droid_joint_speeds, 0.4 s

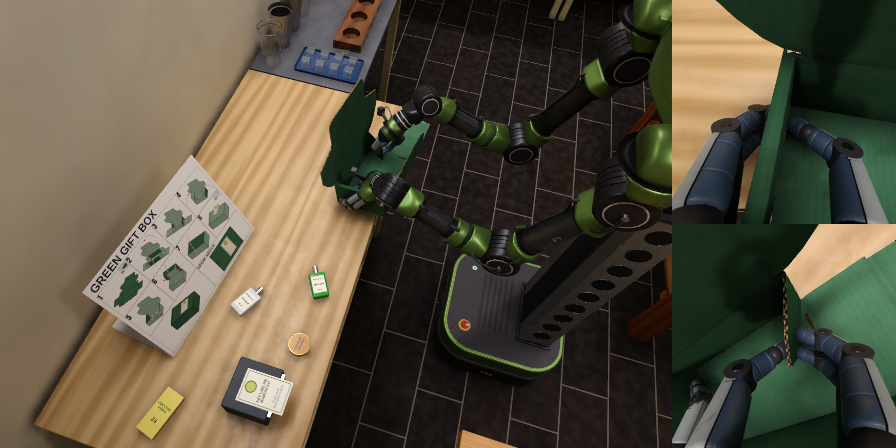R joints -13 16 105 22 -73 137, 636 -65 914, 31 -1 -95, -57 -80 -18, 0, tips 0 5 142, 12 19 144, -12 20 144. L joints -4 16 98 36 -81 81, 676 126 887, 60 4 -80, -5 -99 -9, 3, tips 0 10 142, 12 -10 147, -12 -11 147. Torso joints 577. Base. Camera 492 935 2089, 14 -51 -85, -95 -30 3

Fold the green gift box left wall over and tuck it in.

[0.00, 0.00, -0.01, 0.00, 0.00, 0.00, 1.00, 0.000, 0.000, 0.000, 0.000, 0.000, 0.000, 0.000, 0.000, 0.000, -0.07, -0.18, 0.11, -0.10, 0.35, -0.15, 1.00, 0.000, 0.003, -0.001, 0.000, 0.000, 0.000, 0.000, 0.000, 0.000, 0.000, 0.000, 0.000, 0.000]
